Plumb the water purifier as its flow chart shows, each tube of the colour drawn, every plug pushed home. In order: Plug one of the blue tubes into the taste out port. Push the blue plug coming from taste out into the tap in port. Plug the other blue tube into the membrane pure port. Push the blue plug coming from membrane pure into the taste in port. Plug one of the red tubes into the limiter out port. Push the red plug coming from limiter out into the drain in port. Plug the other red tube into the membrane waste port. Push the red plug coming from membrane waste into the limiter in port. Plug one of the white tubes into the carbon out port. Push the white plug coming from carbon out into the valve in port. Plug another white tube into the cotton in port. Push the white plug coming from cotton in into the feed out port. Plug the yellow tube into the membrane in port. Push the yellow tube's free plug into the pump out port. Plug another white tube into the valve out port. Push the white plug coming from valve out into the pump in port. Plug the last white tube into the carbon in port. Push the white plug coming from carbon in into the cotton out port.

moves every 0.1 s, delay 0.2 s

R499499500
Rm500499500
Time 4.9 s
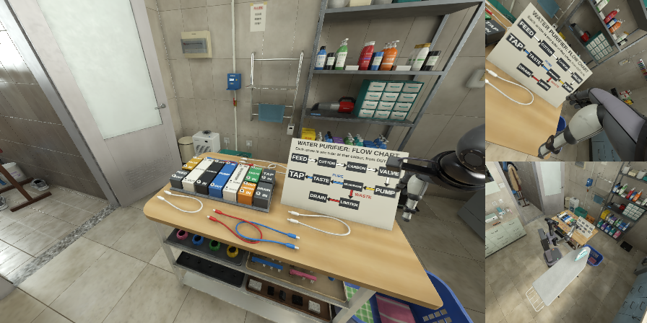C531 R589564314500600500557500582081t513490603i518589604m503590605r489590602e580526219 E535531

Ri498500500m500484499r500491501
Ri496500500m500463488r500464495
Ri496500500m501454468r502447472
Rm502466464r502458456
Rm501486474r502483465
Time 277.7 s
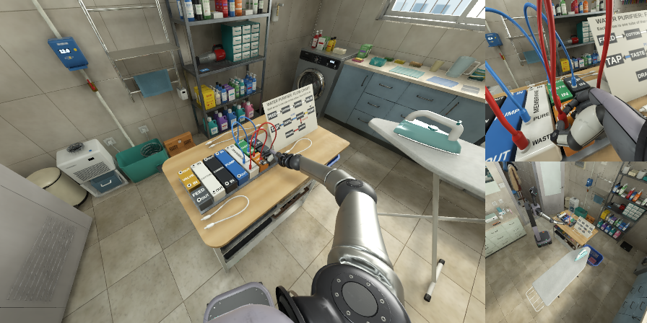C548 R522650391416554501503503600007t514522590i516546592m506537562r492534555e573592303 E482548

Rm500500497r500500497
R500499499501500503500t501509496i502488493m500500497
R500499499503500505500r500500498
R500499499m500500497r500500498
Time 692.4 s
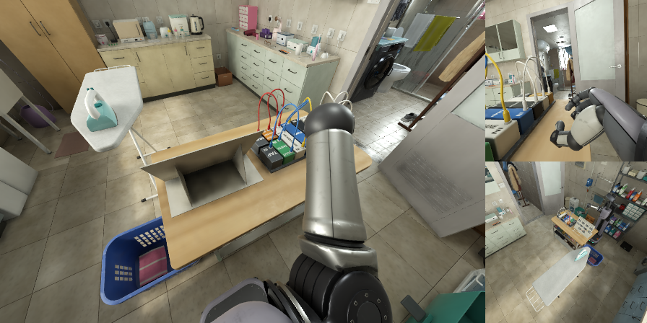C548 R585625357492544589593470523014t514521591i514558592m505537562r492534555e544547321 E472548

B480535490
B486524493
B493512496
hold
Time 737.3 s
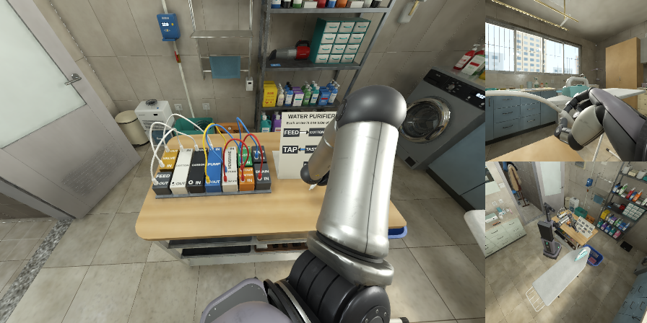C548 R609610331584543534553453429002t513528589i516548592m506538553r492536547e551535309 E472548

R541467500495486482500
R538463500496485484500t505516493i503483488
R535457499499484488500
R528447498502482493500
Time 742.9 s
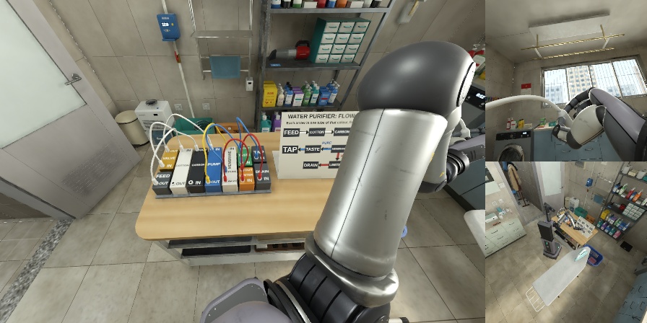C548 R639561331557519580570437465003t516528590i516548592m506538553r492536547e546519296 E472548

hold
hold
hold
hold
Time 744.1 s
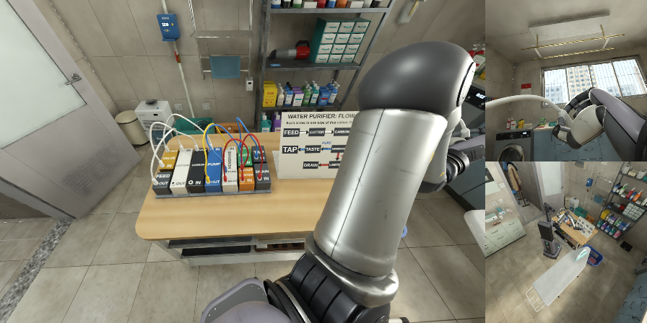C548 R639561331557519580570437465003t516528591i516548592m506538553r492536547e546519296 E472548

hold
hold
hold
hold
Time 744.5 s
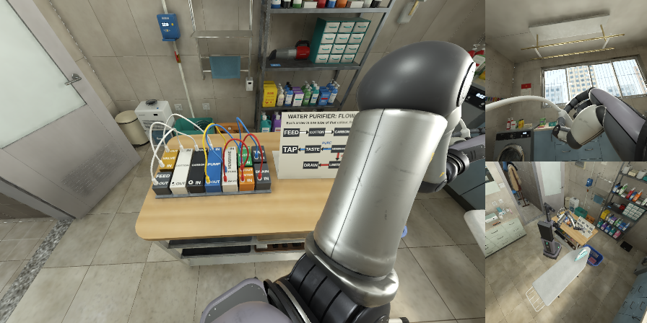C548 R639561331557519580570437465003t516528591i516548592m506538553r492536547e546519296 E472548

hold
Rt502517491
hold
hold
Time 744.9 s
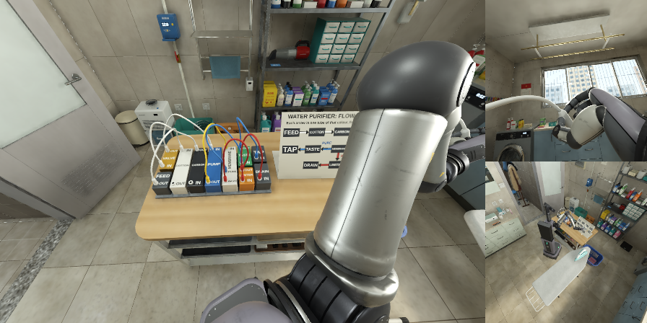C548 R639561331557519580570437465003t516528591i516548592m506538553r492536547e546519296 E472548

hold
hold
hold
hold
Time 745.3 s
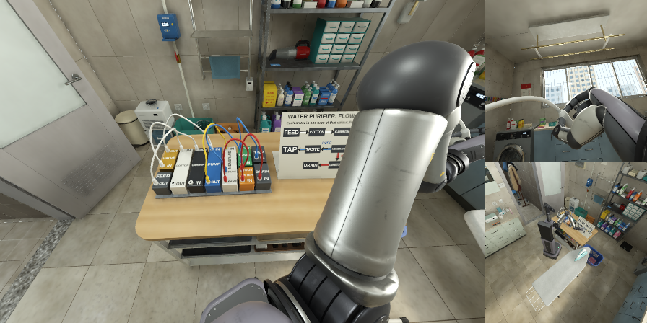C548 R639561331557519580570437465003t515528591i516548592m506538553r492536547e546519296 E472548

hold
hold
hold
hold
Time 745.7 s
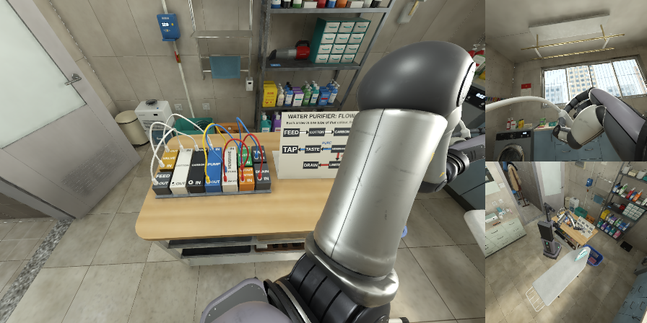C548 R639561331557519580570437465003t515528591i516548592m506538553r492536547e546519296 E472548

hold
hold
hold
hold
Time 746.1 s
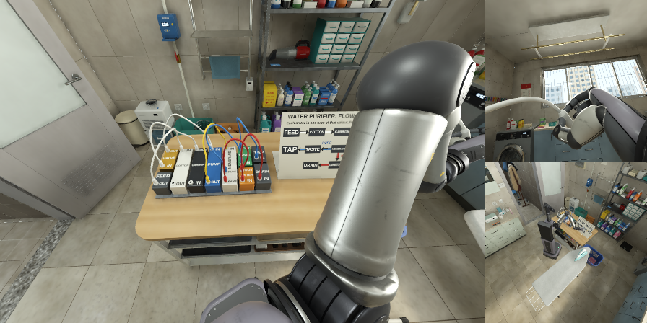C548 R639561331557519580570437465003t515528590i516548592m506538553r492536547e546519296 E472548

hold
hold
hold
hold
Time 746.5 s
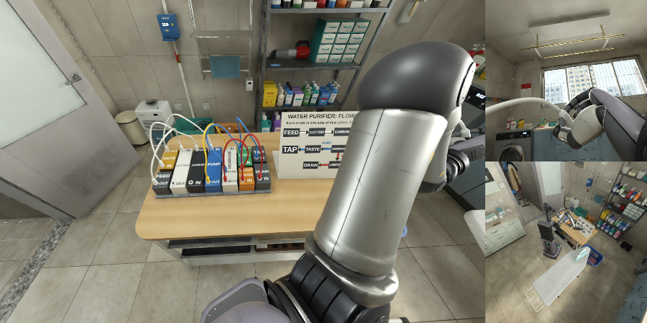C548 R639561331557519580570437465003t515528590i516548592m506538553r492536547e546519296 E472548

hold
hold
hold
hold
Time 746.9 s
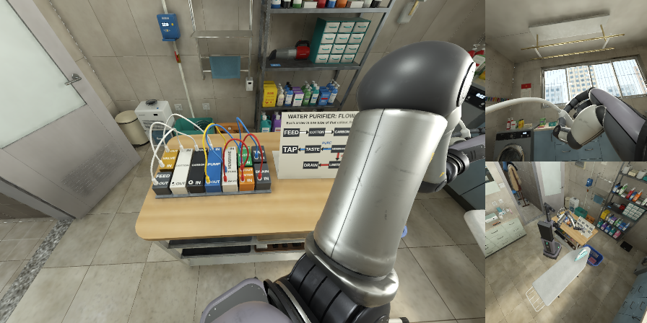C548 R639561331557519580570437465003t515528590i516548592m506538553r492536547e546519296 E472548

B499502501
B495510504
B489523508
B483537513
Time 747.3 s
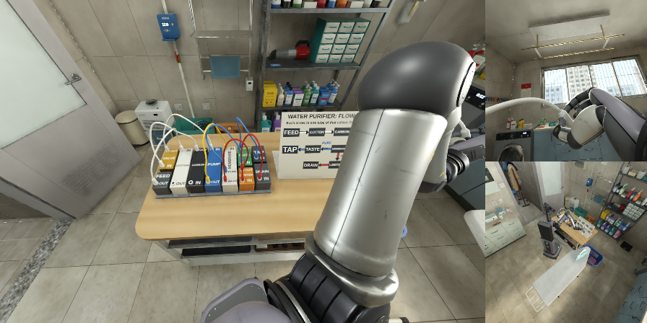C548 R639561331557519580570437465003t515528590i516548592m506538553r492536547e546519296 E472548

B478548517
B475555519
B473557520
B474555520
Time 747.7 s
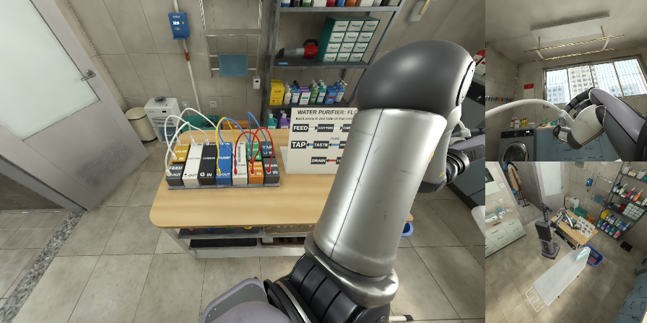C548 R639561331557519580569437465003t515528590i516548592m506538553r492536547e545518295 E472548

B476550519
B481541515
B487529510
B494515505
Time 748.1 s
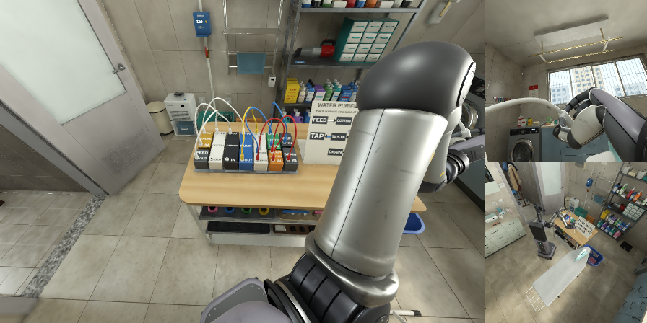C548 R639561332557519580569437465003t515528590i516548592m506538553r492536547e547519296 E472548

B500507503
B506509503
B511519505
B516531508
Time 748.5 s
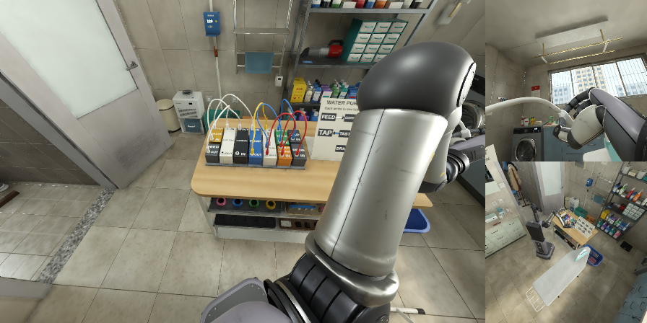C548 R639561332557519580570437465003t515528590i516548592m506538553r492536547e547519297 E472548

B520540511
B524548514
B528553516
B531558517
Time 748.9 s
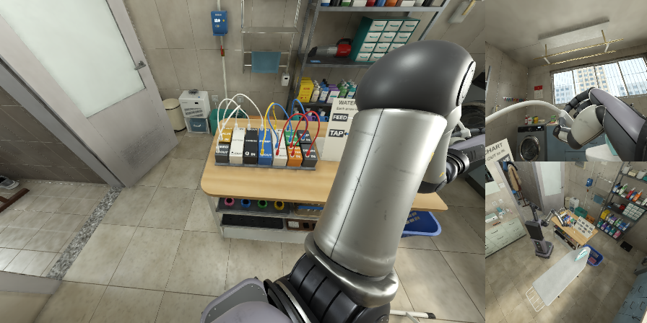C548 R639561331557519580570437465003t515528590i516548592m506538553r492536547e545518296 E472548

B532561517
B532564518
B532563518
B531561518
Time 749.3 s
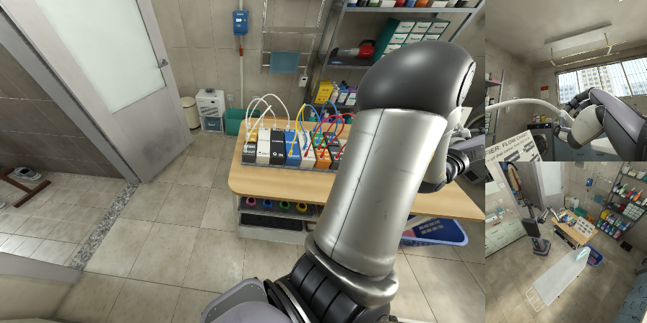C548 R639561331557519580570437465003t515528590i516548592m506538553r492536547e546518295 E472548

B530557516
B527553515
B524546513
B520538511
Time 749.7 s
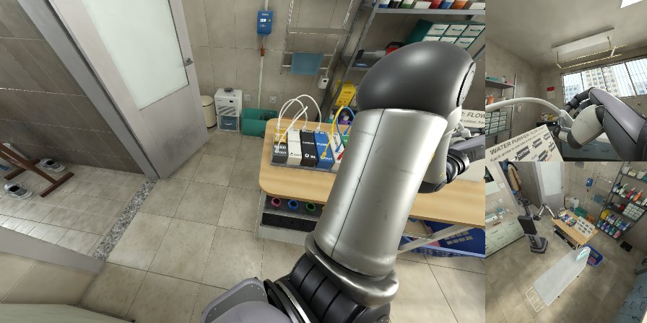C548 R639561331557519580569437465003t515528590i516548592m506538553r492536547e547519296 E472548

B515529508
B510519506
B505509503
hold
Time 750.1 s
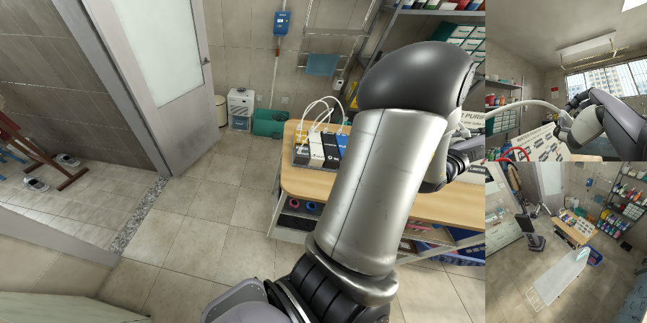C548 R640561331557519580569437465003t515528590i516548592m506538553r492536547e547519296 E472548

hold
hold
hold
hold
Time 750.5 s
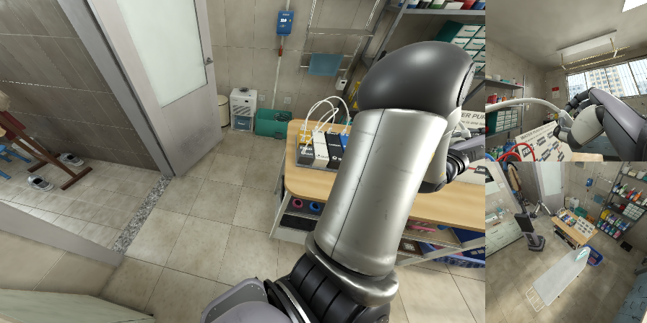C548 R639561331557519580570437465003t515528590i516548592m506538553r492536547e546519296 E472548

hold
hold
hold
hold
